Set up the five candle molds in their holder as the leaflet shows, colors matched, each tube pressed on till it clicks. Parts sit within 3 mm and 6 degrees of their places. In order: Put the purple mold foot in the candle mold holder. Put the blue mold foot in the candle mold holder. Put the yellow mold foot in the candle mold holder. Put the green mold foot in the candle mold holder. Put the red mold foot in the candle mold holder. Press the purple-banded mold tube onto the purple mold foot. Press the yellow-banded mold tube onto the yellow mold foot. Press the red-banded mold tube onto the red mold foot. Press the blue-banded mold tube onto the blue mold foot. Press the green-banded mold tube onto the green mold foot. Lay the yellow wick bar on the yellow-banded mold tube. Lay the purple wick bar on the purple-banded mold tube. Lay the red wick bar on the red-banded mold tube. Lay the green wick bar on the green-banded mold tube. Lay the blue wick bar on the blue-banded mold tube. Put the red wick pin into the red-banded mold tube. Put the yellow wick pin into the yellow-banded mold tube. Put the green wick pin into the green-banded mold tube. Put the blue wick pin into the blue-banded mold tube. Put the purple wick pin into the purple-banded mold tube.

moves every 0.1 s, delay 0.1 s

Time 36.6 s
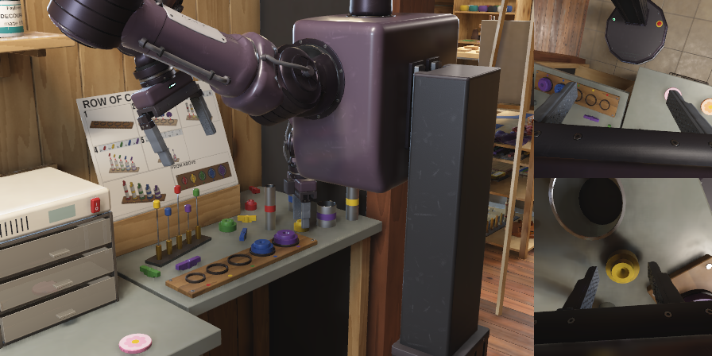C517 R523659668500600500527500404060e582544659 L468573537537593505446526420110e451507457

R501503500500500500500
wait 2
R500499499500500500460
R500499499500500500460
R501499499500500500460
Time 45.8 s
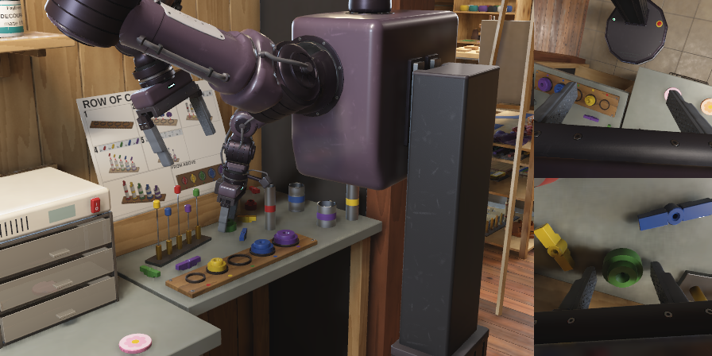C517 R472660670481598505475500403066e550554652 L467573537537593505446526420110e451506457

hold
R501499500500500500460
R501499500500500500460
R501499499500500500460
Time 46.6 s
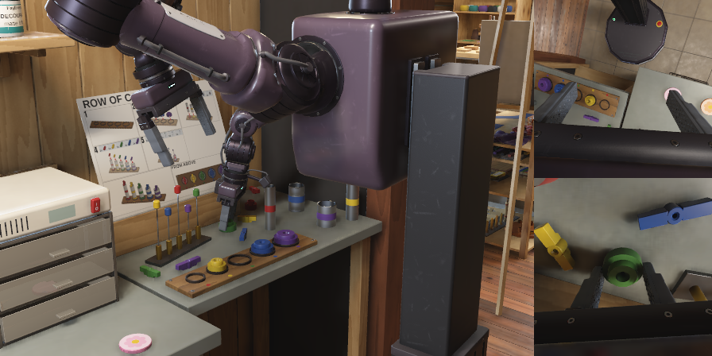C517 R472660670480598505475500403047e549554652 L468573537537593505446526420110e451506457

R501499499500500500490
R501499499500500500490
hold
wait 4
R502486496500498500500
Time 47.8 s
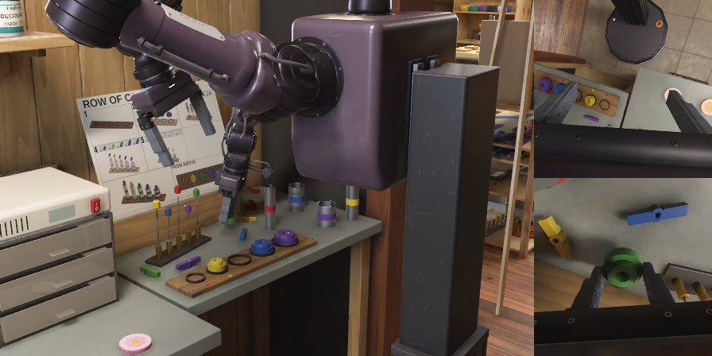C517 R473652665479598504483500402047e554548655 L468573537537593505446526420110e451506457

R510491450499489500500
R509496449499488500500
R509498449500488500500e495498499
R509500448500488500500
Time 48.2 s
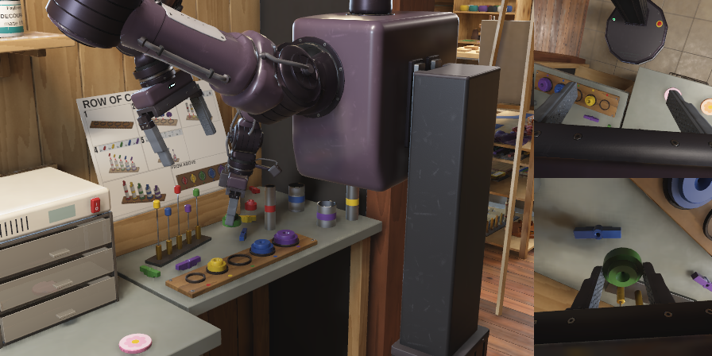C517 R477647643479598500500500400047e557546656 L468573537537593505446526420110e451506457

R509501449500488500500
R510504451499489500500
R509506455499490500500
R507509466500491500500
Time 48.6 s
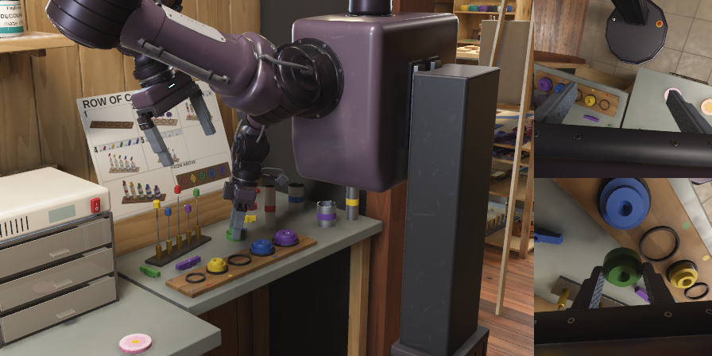C517 R481648621479598496518500402047e554547655 L467573537537593505446526420110e451506457

R505512478500493500500
R503508489
hold
hold
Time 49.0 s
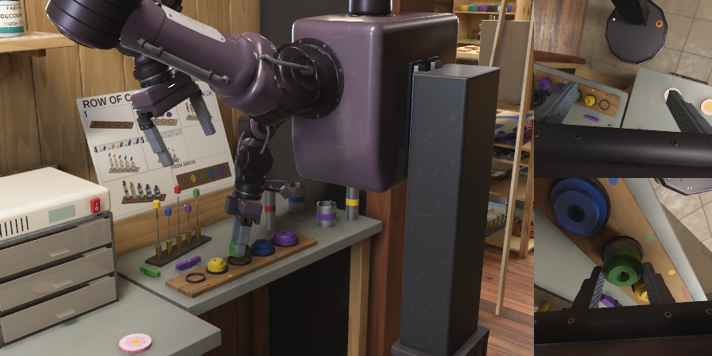C517 R483653610480598494527500404047e551551654 L467573537537593505446526420110e451506457

hold
R501502501e497498499
R501505501
R501507501
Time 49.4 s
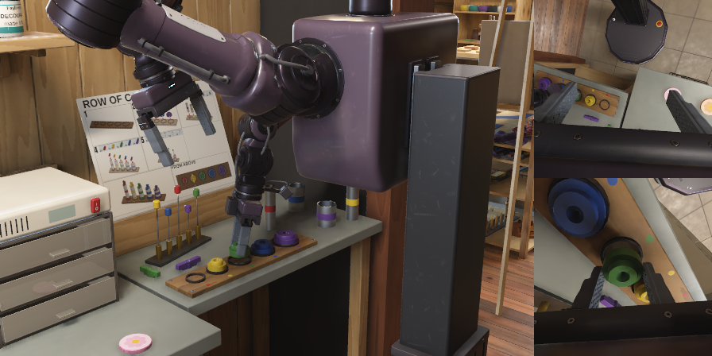C517 R483653611480598494527500404047e550550654 L468573537537593505446526420110e451506457

R502507500
R502506500
R502506500
hold
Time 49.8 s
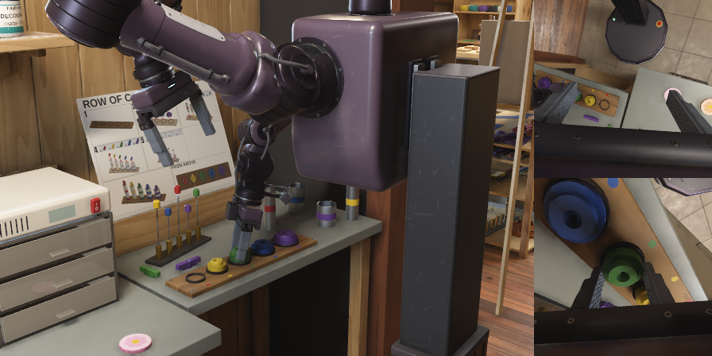C517 R483656611480598494527500404047e550552653 L467573537537593505446526420110e451506457

hold
hold
R501500500500500500512
hold
hold
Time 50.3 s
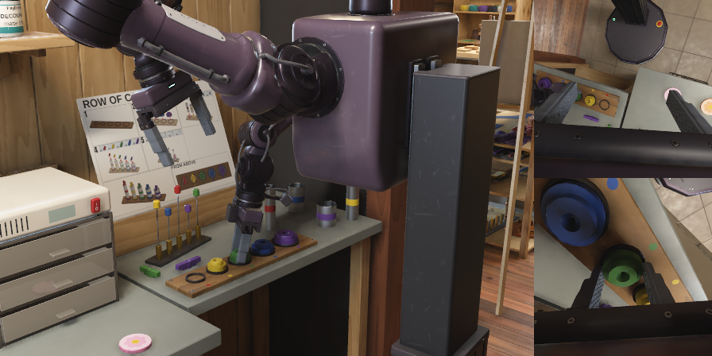C517 R483657611480598494527500404047e550552653 L468573537537593505446526420110e451506457

hold
hold
hold
R501485503500500501495
R502472509500501501500
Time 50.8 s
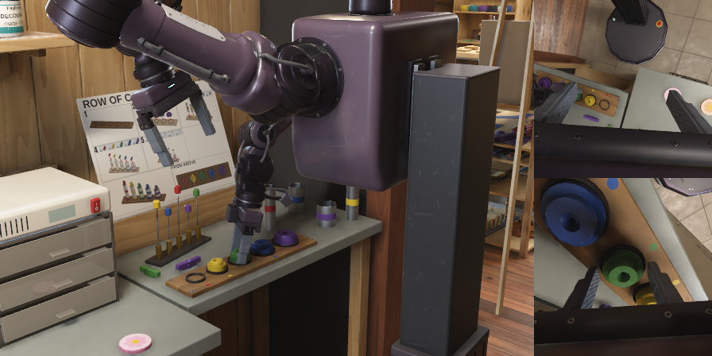C517 R483657611480598494527500404059e550552653 L467573537537593505446526420110e451506457

R503467522500502502500
R505469534499502503500e529481511
R506472543499502503500e532480510
R506476546499502503500
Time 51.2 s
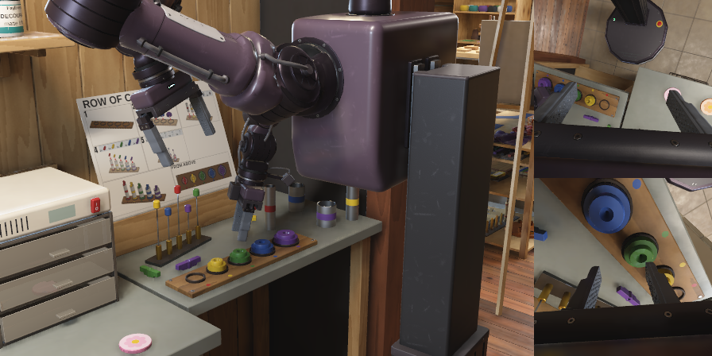C517 R484644620477597494525500403054e559545657 L467573537537593506446526420110e451506457

R506479547499502503500
R506480547499502504500
R506481547499502504500
R505482548500502503500
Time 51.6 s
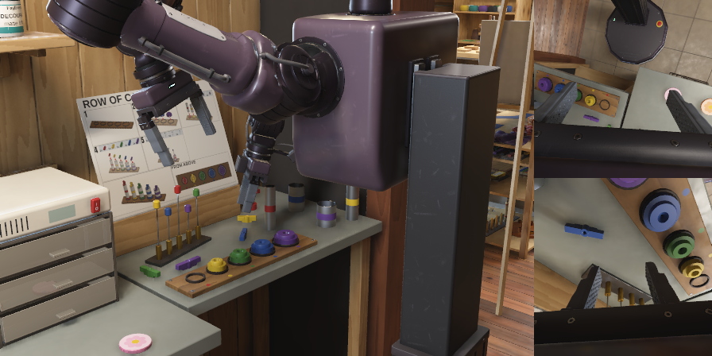C517 R486635640472596493522500403054e573540659 L468573537537593505446526420110e451506457

R505484548500502503500e513492500
R504485548500502503500
R504488549500502503500
R503492550499502503500
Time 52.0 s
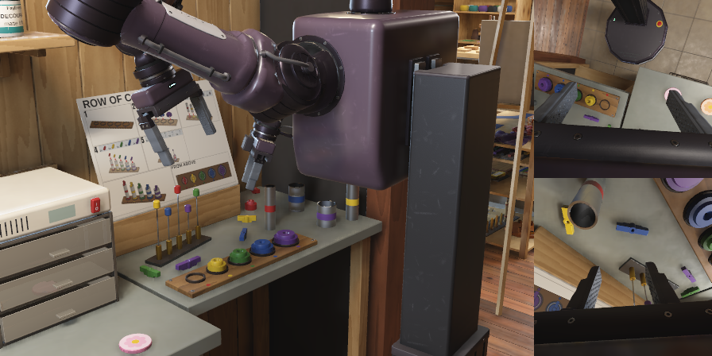C517 R488628662467594494519500402054e581537659 L468573537537593505446526420110e451506457

R502495551499502504500
R501500550500502504500
R500506549500502503500
R498512548500502502500
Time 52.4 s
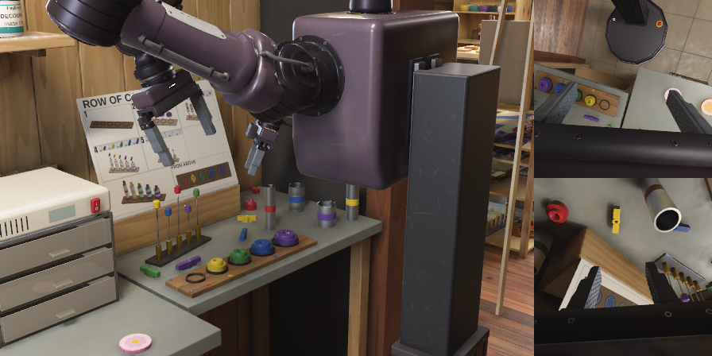C517 R488626685462592493517500401054e580537659 L468573537537593505446526420110e451506457

R497520545
R498527540
R498533531
R499537521e460528487
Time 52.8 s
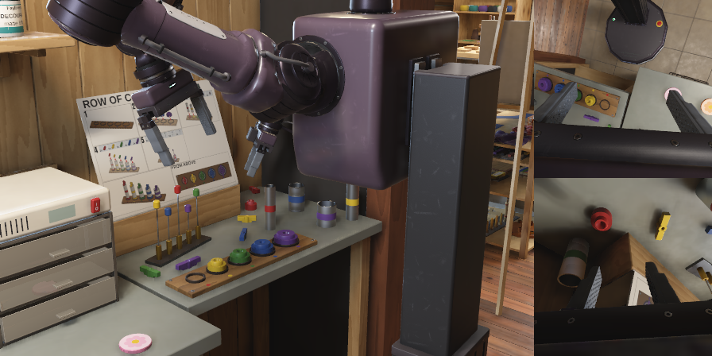C517 R487635705460591493515499401054e565543658 L468573537537593505446526420110e451506457

R501534510e470526488
R501524502e481521489
R501512498e488513492
hold
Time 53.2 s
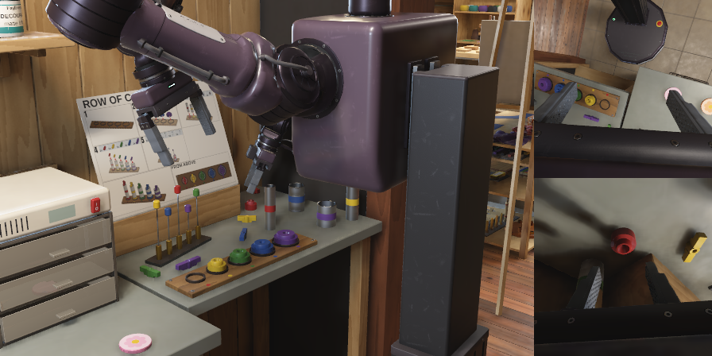C517 R486649711460591493515499401054e553553654 L468573537537593505446526420110e451506457

hold
hold
hold
hold
hold
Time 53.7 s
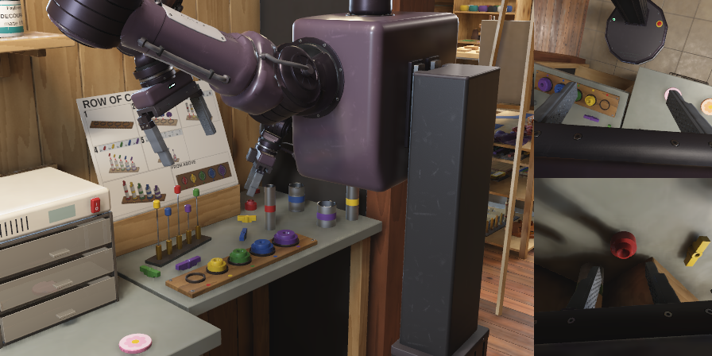C517 R486650711460592494515500401054e552554654 L468573537537593505446526420110e451506457

R502499497
hold
hold
hold
R501508497
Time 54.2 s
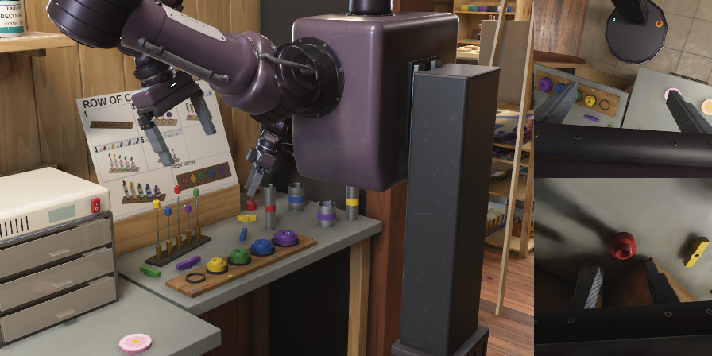C517 R487650711460592494515500401054e553554654 L468573537537593505446526420110e451506457

R501518496500501501500
R501521496
R502518498
R501510498
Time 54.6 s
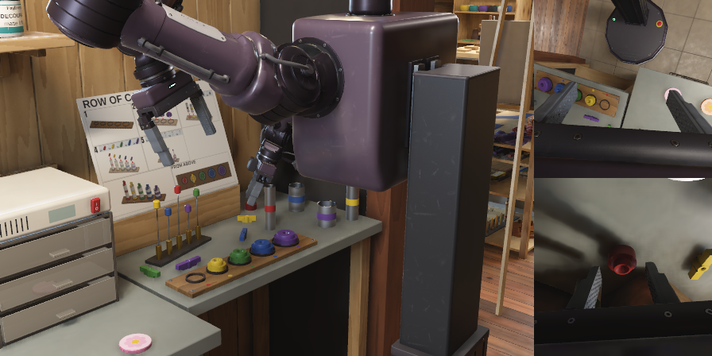C517 R486658711459591494514500401054e550559651 L468573537537593505446526420110e451506457

R501502498501500500500
hold
hold
hold
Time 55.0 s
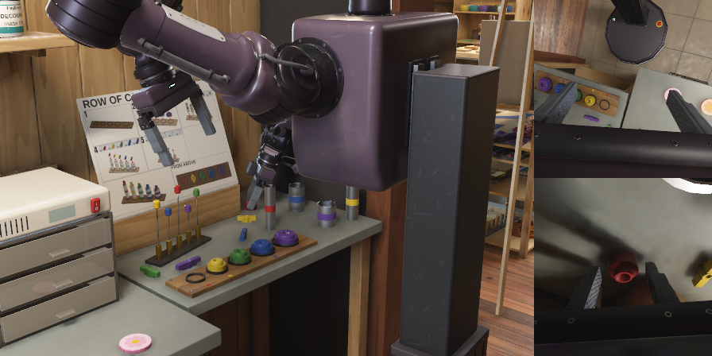C517 R486660711460591494514500401054e548563649 L468573537537593505446526420110e451506457

hold
R502498497
hold
R502497497
hold
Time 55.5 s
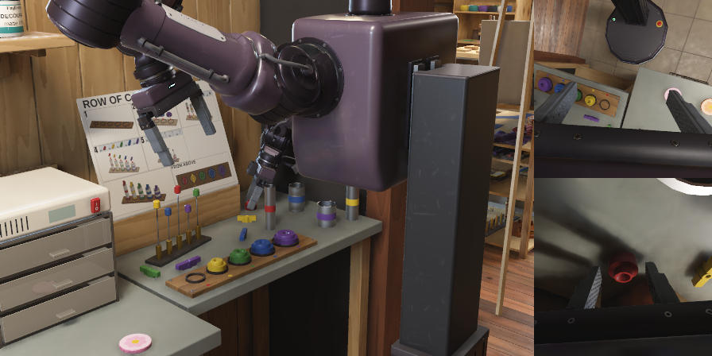C517 R486660711460591494514500401054e548562649 L468573537537593505446526420110e451506457

hold
hold
R502499498500500500460
R502499498500500500460
R501498497500500500460
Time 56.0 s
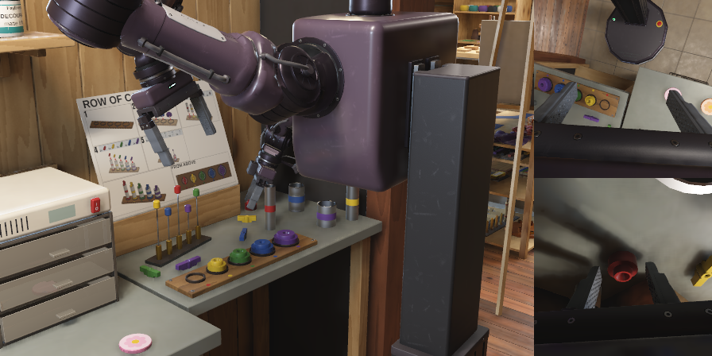C517 R487659711460591494514500401054e548562649 L468573537537593505446526420110e451506457

hold
R502498497500500500462
hold
hold
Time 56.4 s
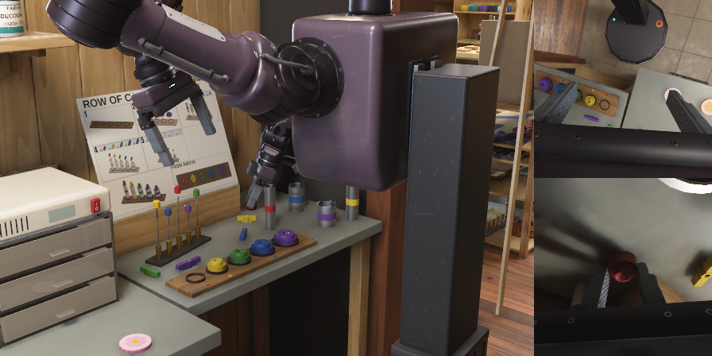C517 R487659711460591494514500401034e548562649 L468573537537593505446526420110e451506457

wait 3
R502483497
R502467496
R504454495
R506450490500499500500
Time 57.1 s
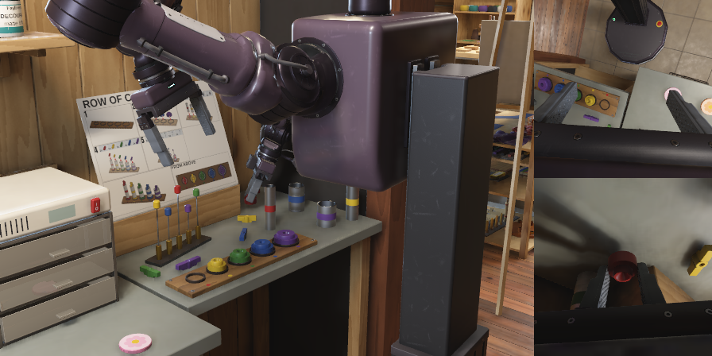C517 R486653711460591495514501401034e553556654 L467573537537593505446526420110e451506457

R509449484500498500500
R511454476499498500500
R509464465499498500500e535478505
R506475455499498500500
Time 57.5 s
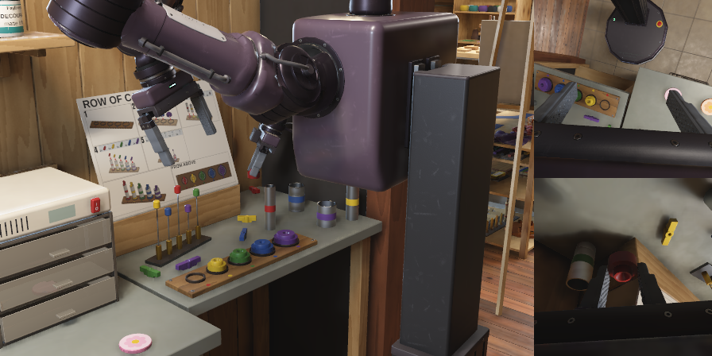C517 R490632704459591494516501401034e571542659 L468573537537593505446526420110e451506457

R501486448499498500500
R497493446500498500500
R493498446500498500500
R491501447499498500500
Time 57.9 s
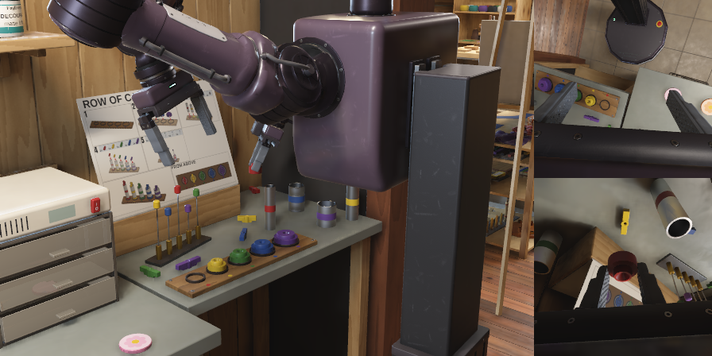C517 R491625683460591493519501402034e585538659 L468573537537593505446526420110e451506457

R489503447499498500500e496500500
R489503448500498500500
R489503448500498500500
R489504447
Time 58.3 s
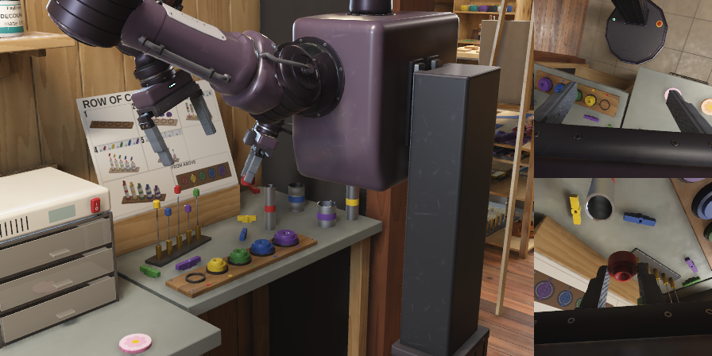C517 R486626660460591492521501402034e585538659 L468573537537593505446526420110e451506457

R489504447500498500500
R489504448e477502501
R489505448499498500500e474503500
R488505448499498500500e470504499
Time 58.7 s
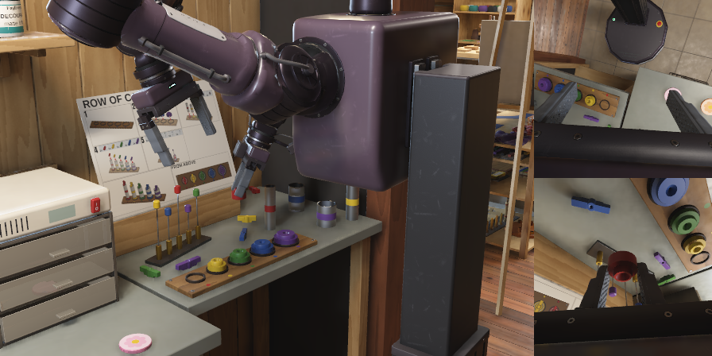C517 R481628638460591491523501403034e578540660 L468573537537593505446526420110e451506457

R488507449500498500500
R487509450500498500500
R485511451500498500500
R483515453
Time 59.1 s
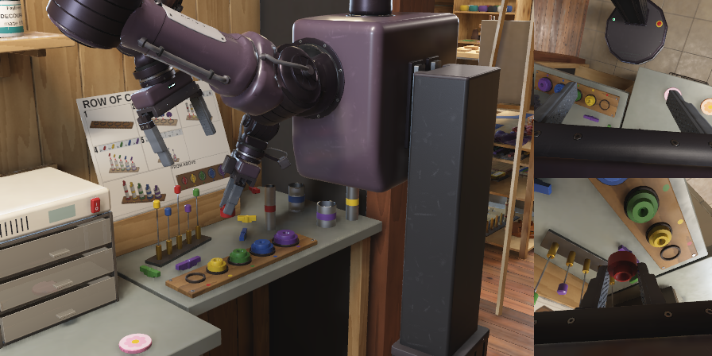C517 R475631615461591489526500404034e564543658 L468573537537593505446526420110e451506457

R480519456500499501500e457515484
R479523459e459517481
R479526465e463519479
R481528471e468519478
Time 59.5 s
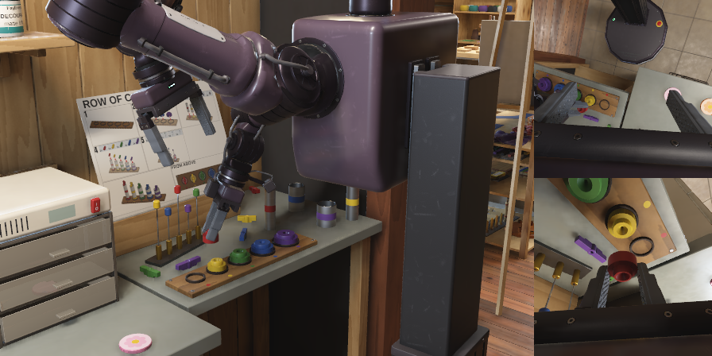C517 R466640596461591489528500404034e545550651 L467573537537593505446526420110e451506457

R487526480
R494520489
R499511496
hold
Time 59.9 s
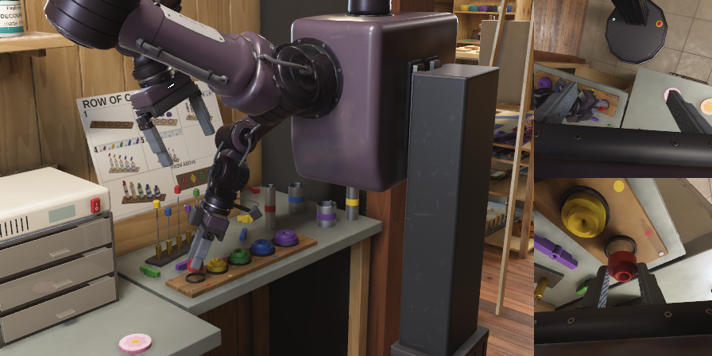C517 R459651586461591489528500404034e535558644 L467573537537593506446526420110e451506457

hold
hold
R501499500
hold
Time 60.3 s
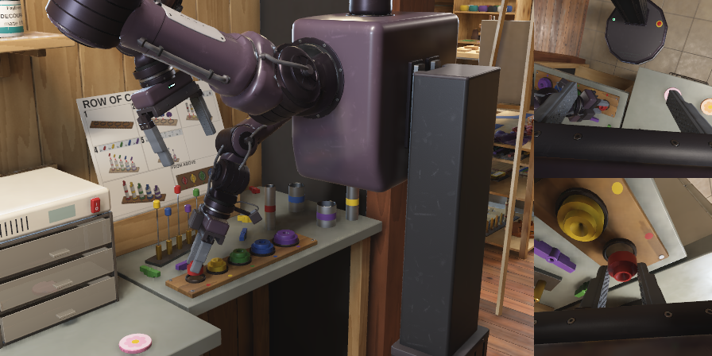C517 R460652586461591489528500404034e535558644 L468573537537593505446526420110e451506457

R501500501
R501500502
hold
hold
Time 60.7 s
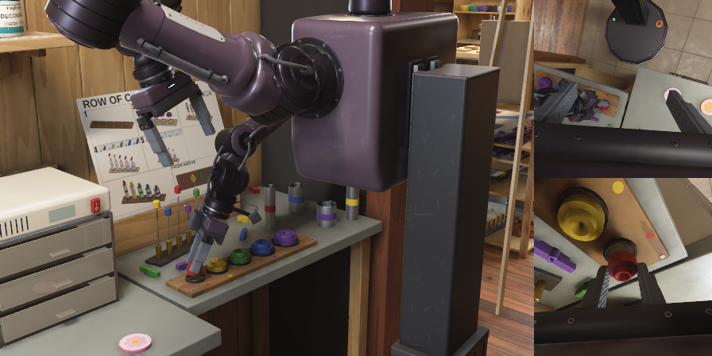C517 R459652586461591489528500404034e535558644 L467573537537593506446526420110e451506457

hold
R502502501
R502505501
R502506501
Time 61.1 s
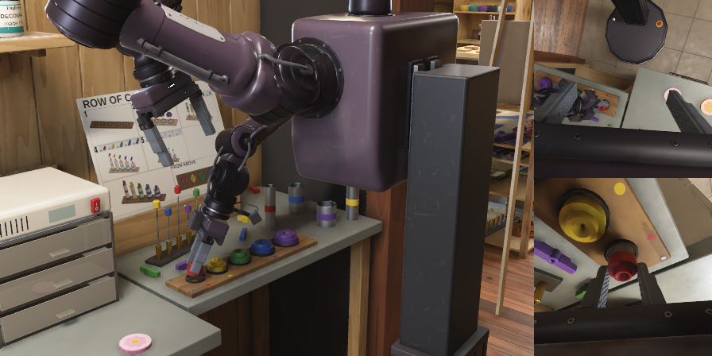C517 R459653586461591489528500404034e536558644 L467573537537593505446526420110e451506457

R502506501
R502505500
R501505500
hold
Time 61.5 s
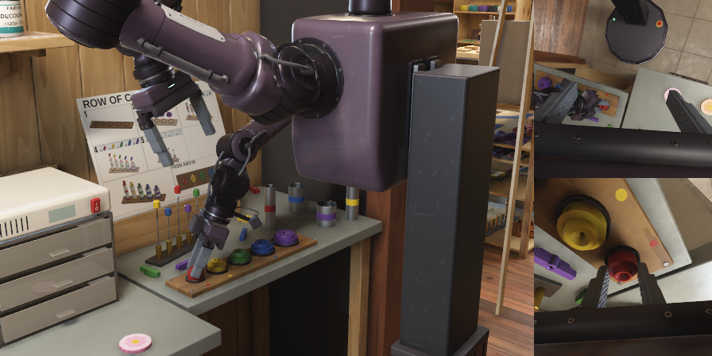C517 R459656587461591489528500404034e536560643 L467573537537593505446526420110e451506457

hold
hold
R502500500500500499513
hold
R502500500500500500500
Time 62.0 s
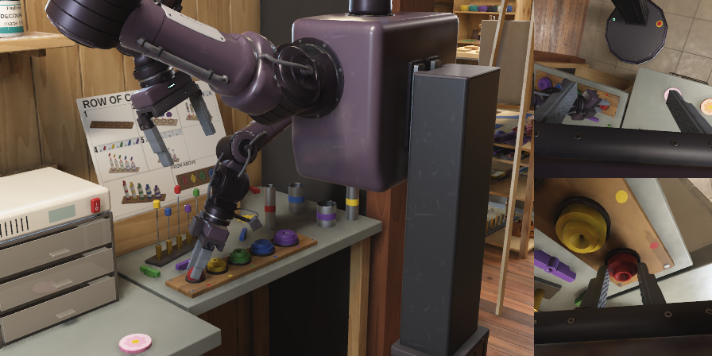C517 R459656587461591489528500404034e535560643 L467573537537593506446526420110e451506457

R501499500
hold
hold
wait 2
R503485502500499499524
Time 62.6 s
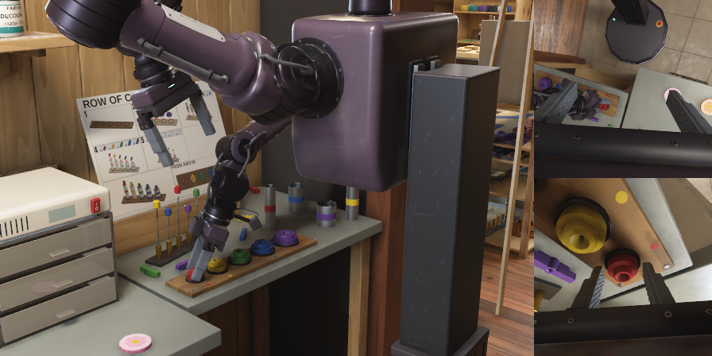C517 R460656587461591489528500404047e535560643 L467573537537593505446526420110e451506457

R508471507501498498500
R518469518501497497500e513477515
R528475529501496496500e523475520
R534483536502496495500
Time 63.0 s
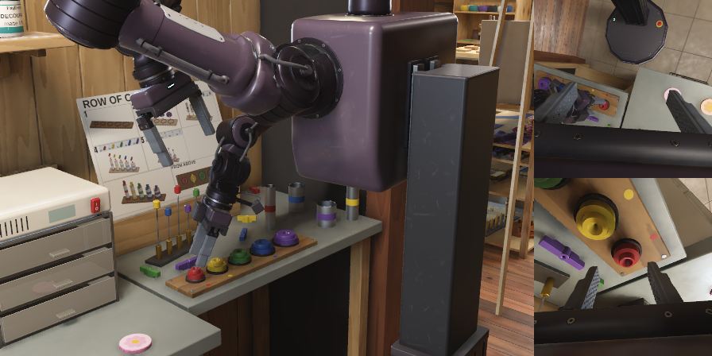C517 R463647590464593489531500405066e539554647 L467573537537593506446526420110e451506457

R537489539502495495500
R538494540501495495500
R538496540502495495500e536487513
R538497539502495495500e535487510
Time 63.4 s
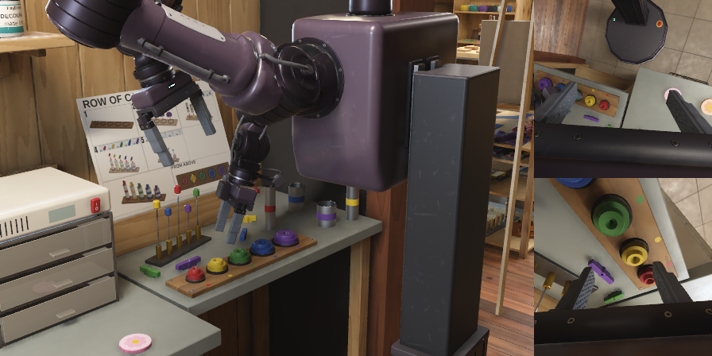C517 R478642607471595489537500407071e554547655 L468573537537593505446526420110e451506457

R536497539502496495500e535489508
R537498540502496495500e534491505
R537498540502495495500e532491503
R537497540503495496500e532491501
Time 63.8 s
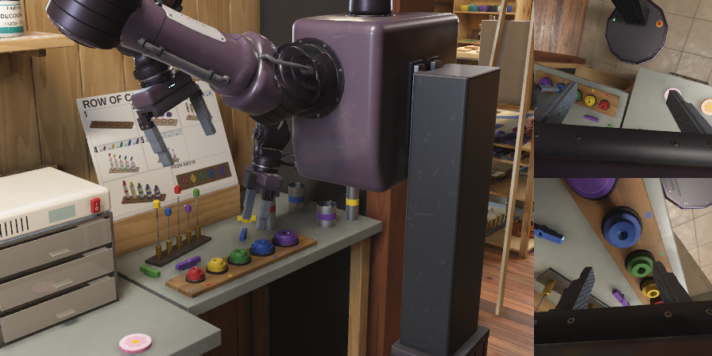C517 R494641625479597490543500410071e570542659 L468573537537593506446526420110e451506457

R537497539503496496500e531494499
R537497539502496495500e528493499
R537498540502495495500
R536497540503495495500
